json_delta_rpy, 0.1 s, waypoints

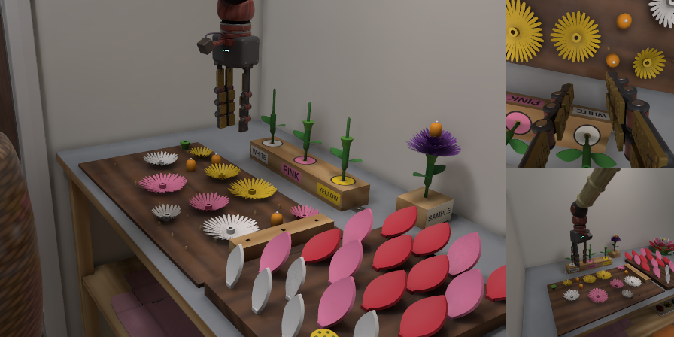R 733 6 121, 0 -1 -100, 11 99 -1, 39. Camera -208 -734 489, 75 55 -37, 60 -80 3

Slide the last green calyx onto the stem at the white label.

{"arm": {"position": {"x": 20.1, "y": 140.1, "z": -40.0}, "rotation": {"roll": 0.5, "pitch": -0.2, "yaw": -6.5}}}
